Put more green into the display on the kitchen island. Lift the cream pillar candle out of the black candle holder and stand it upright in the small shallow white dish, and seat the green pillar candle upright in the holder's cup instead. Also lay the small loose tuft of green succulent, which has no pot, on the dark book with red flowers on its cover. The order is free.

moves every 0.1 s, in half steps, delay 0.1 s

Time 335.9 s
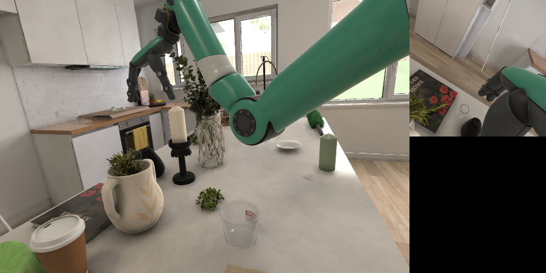C515 R457507417500600500408500540119t521486652i530630654m506630655

hold
R501502504504498499500t500506501i500494501m500494500
R502504513511494497500t500511501i500489501m500488500
R503508524520490496500t500511501i500488501m500488500
R504510535527488496500t500506500i500494500m500490500
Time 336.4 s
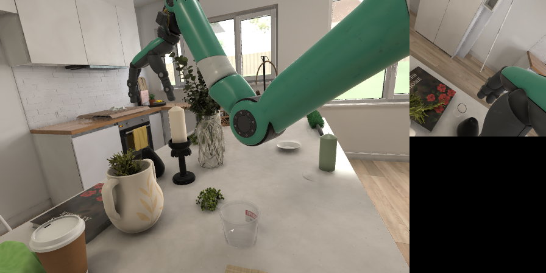C515 R457508419501600506407499537107t522494653i530621655m506622655

R507510532527488494500t500505500i500496500
R512508523523490495500i500499500m500499500
R520506511523490495500t500512501i500493501m500497500
R535504501528488492500t500502500i500501500m500499500
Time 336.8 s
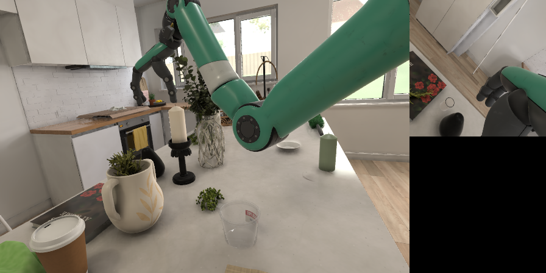C515 R459510426504597525404497528095t522501653i530616655m506616654

R542504493528488490500t500508501i500496500m500496500
R543504491526488490500t500496499i500501499m500501500
R534504492522490490500m500501500
R523502495515494492500m500501500
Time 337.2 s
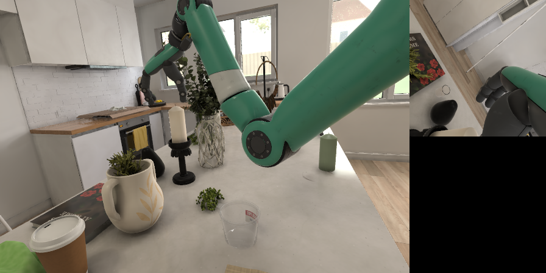C515 R469510425506589545402498518087t521506654i530613655m506613655

R511502497508496496500i500501500
R504500499t500499500
hold
hold
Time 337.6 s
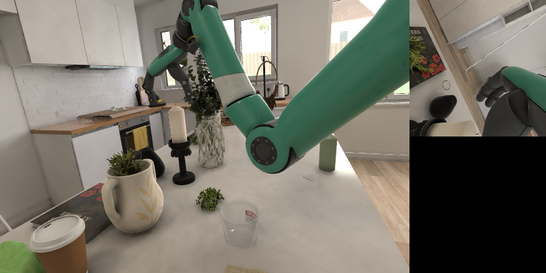C515 R471511425507587549401499515092t521502653i530614655m506614655

R500502500t500502500
R500514506t500507500i500495500m500495500
R502528513
R504542520t500506500m500495500
R504552527t500506500i500495500m500495500
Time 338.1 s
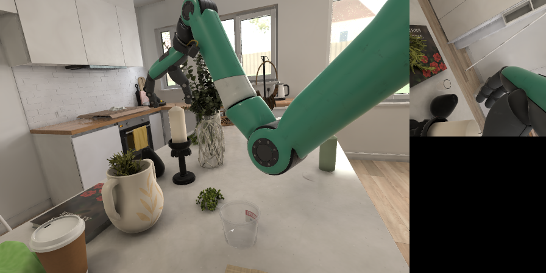C515 R471514426507587549401500516084t521507653i530610655m506611655

R505558529t500505500i500495500m500495500
R507558525t500505500i500495500m500495500
R504544520t500505500i500495500m500495500
R502530513i500495500m500495500
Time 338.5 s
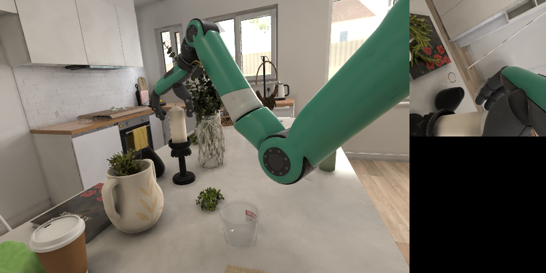C515 R472526432508587549401500516072t521513653i530605655m506605655

R500514506t500504500i500495500m500495500
R501506503t500504500i500495500m500495500
Rt500504500i500495500m500495500
Rt500503500i500495500m500495500
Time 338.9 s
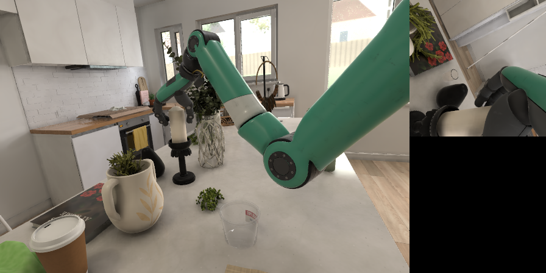C515 R472530434507587549401499516062t521517653i530599655m506599655

Rt500504500i500495500m500495500
Ri500495500m500495500
Rt500504500i500495500m500499500
Rt500503500i500495500m500501500
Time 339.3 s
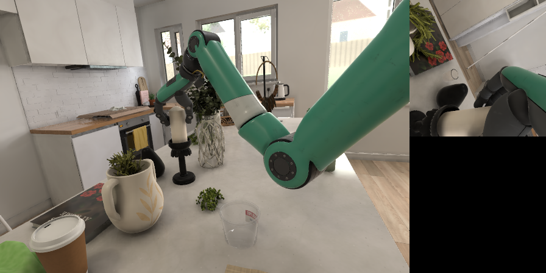C515 R472530434507587549401499516052t521521653i530593655m506594655

Rt500502500i500498500m500498500
Rt501510499i500493499m500495499
Rt501518497i500488497m500492498
Rt501520496i500486497m500493498
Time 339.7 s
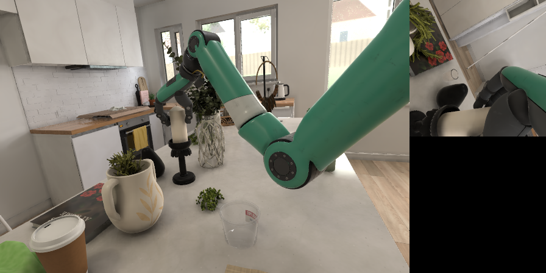C515 R472530434507587549401499516048t522523653i530591655m506592655

Rt501521496i500485497m500491498
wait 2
Rt502521496
R500496500
R500482500
R500466500
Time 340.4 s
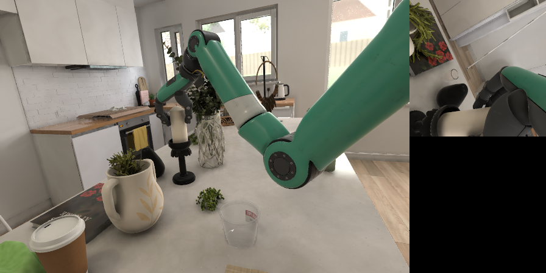C515 R472530434507587549401500516046t522524653i530590655m506591655

R506450496500502500500
R514444490
R535458476500504500500
R560478465
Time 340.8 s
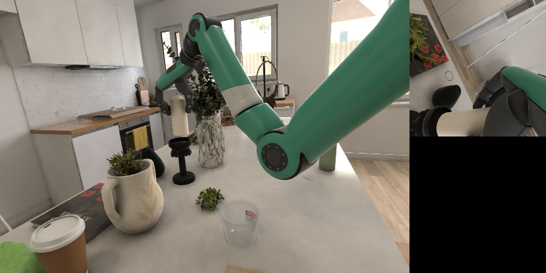C515 R475520433508587549401499517046t522524653i530590655m506591655

R581498457501504498500
R594512457501506498500
R599520467498506499500
R604526483498506499500
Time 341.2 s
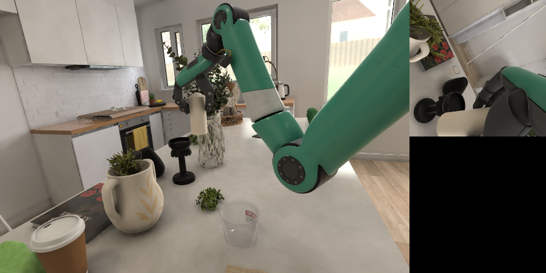C515 R493520424509586550402499520046t522524653i530589655m506590655

R607530501499508497500
R605530515499508497500
R600532528
R597534539498506499500
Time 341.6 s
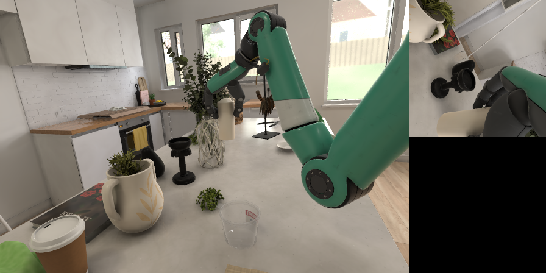C515 R516526425511587549403499524046t522524653i530589655m506590655

R592534548500506500500
R590532554501506498500
R586530559501506498500
R583528562501506498500
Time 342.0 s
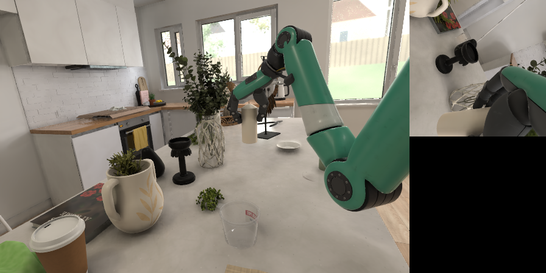C515 R537534436513587548404499528046t522524653i530589655m506590655

R582526564501506498500
R581526568501508498500
R580524570
R577520573500506500500
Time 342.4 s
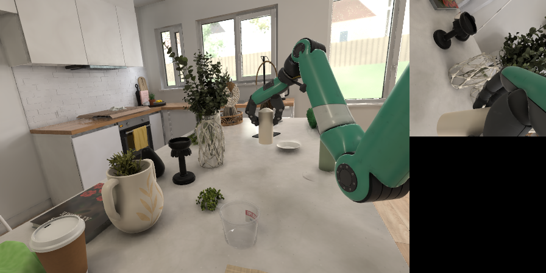C515 R555541451516587547405500532046t522524653i530589655m506590655

R574518576502506501500
R571516580503506499500
R569514581501506498500
R568514583501506498500
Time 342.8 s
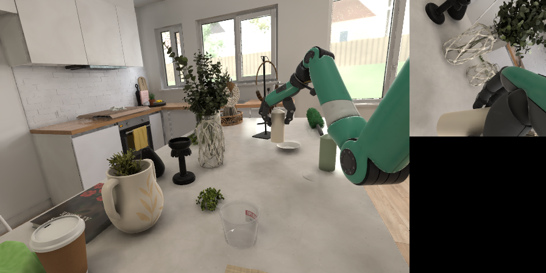C515 R571545468517587546407499536046t522524653i530589655m506590655

R566514582503506499500
R562518581502506501500
R555524572502506501500
R546526559
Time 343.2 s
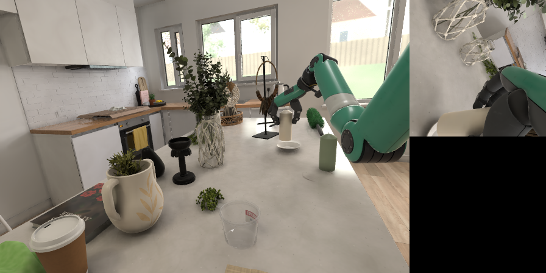C515 R586550486519587545408499540046t522524653i530589654m506590655

R528526538503504499500
R514524521
R502514507
hold
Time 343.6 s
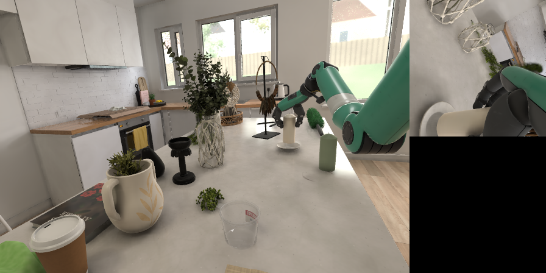C515 R592556493520587545409499542046t522524653i530589654m506590655

Rt500522495i499487497m501493498
hold
hold
hold
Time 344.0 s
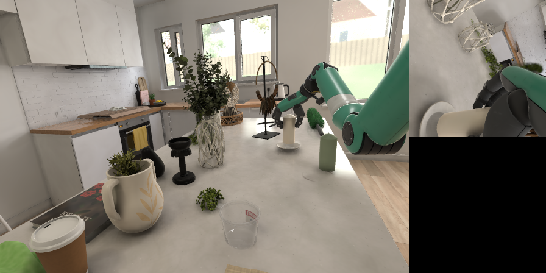C515 R592556493520587545409499542046t522524653i530590654m506591655

R497510501
R497524503
R497530503
R500526500
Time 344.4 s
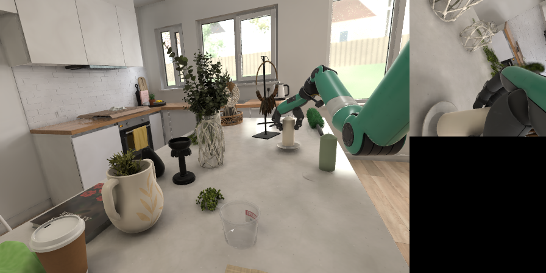C515 R591560494520587545409499542046t521524653i530590654m506591655

R500520500
R500514500
hold
R501502498
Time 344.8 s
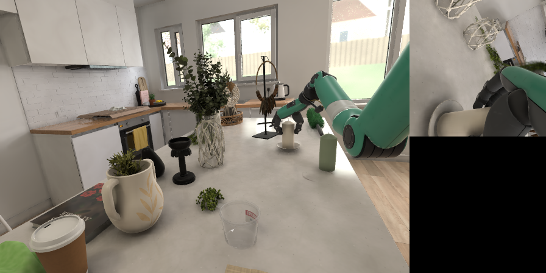C515 R591564494520587545409499542046t521524653i530589654m506591655

R500502500
hold
R500502500t501516497i499490498m500494498
Rt501505500i500497500m500498500
Rt500499500i500501500m500501500
Rt500499500i500501500m500501500
Rt500499500i500502500m500502500
Rt500498500i500502500m500502500
Rt500495500i500507500m500506500
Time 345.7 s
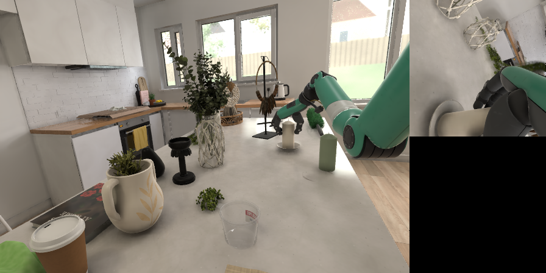C515 R591564494520587545409499542051t521521653i530592655m506593655

R500500500t501491500i500511500m500509500
Rt501493500i500509500
hold
Rt500499500
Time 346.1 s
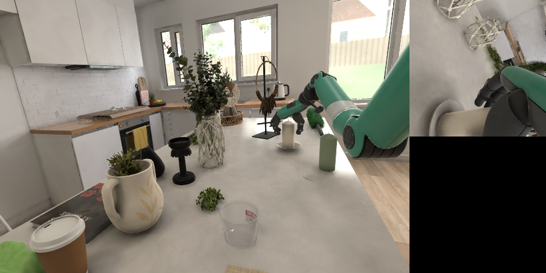C515 R591564494520587545409499542069t521513653i530602655m506602655

hold
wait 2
R497488495t500498500i500502500m500503500
R495472488t500492500i500508500m500508500
R492454479t500489500i500512500m500512500
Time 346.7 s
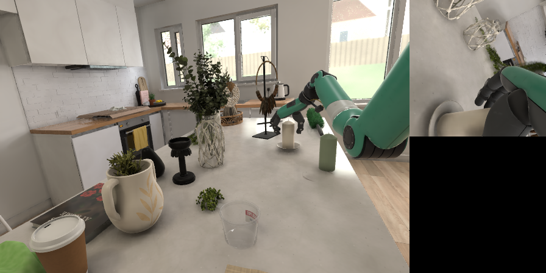C515 R591562493520587545409499542071t521513653i530603655m506604655

R491446468500502500500
R495448450
R503458432498504499500
R510472415498506499500
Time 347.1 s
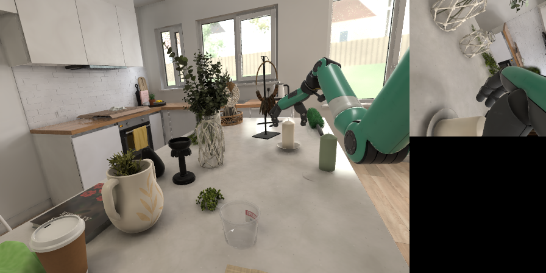C515 R590551484521586546410499543092t521503653i530614655m506614655

R515486406
R519494403497504501500
R519494403497506501500
R517496402498506499500
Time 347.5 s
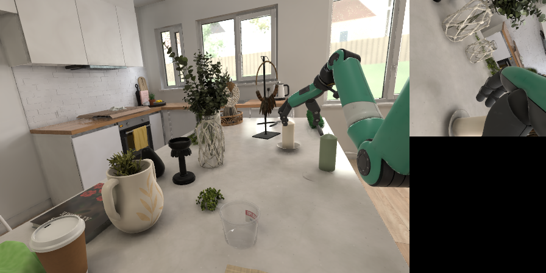C515 R593548463522587545411499546092t521502653i530614655m506614655

R517498401
R517498401498504499500
R516498404498506499500
R512498416
